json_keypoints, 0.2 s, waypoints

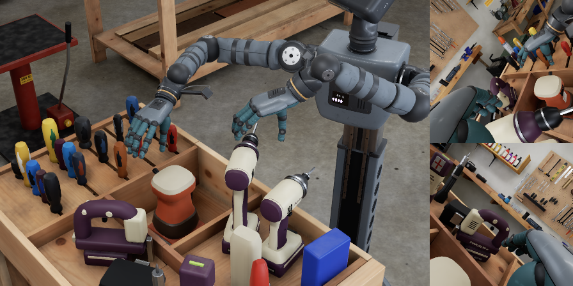R 525 -397 1112, 45 0 -89, 89 0 45, 96, tips 15 -12 123, 21 106 124, 4 106 125, -13 107 122, -28 104 102. L 514 -99 1253, 13 -13 -98, -45 87 -18, 88, tips 15 5 125, 21 -99 125, 4 -98 125, -12 -99 122, -28 -99 105. Camera 1693 415 2169, -71 -38 -59, -46 89 -2
{"right": {"points": [471.3, -397.4, 1219.8, 473.1, -397.2, 1086.6, 576.9, -397.2, 1138.4], "thumb": [14.9, -12.1, 123.1], "index": [21.1, 105.7, 124.2], "middle": [3.9, 106.3, 125.3], "ring": [-12.5, 106.7, 121.6], "little": [-28.2, 104.4, 102.2]}, "left": {"points": [498.3, -82.5, 1371.2, 489.5, -51.3, 1243.7, 538.4, -145.8, 1263.0], "thumb": [15.1, 4.7, 124.5], "index": [21.0, -98.6, 125.4], "middle": [4.1, -98.3, 125.3], "ring": [-12.4, -98.9, 121.6], "little": [-28.3, -99.1, 105.1]}}

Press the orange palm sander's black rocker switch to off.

{"right": {"points": [471.4, -397.8, 1219.9, 473.0, -397.5, 1086.6, 576.8, -397.7, 1138.3], "thumb": [14.9, -12.0, 123.1], "index": [21.1, 105.6, 124.3], "ring": [-12.6, 106.7, 121.6]}, "left": {"points": [514.8, -88.3, 1365.3, 514.6, -57.2, 1237.3, 549.3, -157.7, 1258.8], "thumb": [15.3, 5.1, 124.2], "index": [21.0, -98.3, 124.9], "middle": [4.1, -97.8, 125.2], "ring": [-12.5, -98.7, 121.6], "little": [-28.2, -99.2, 105.5]}}
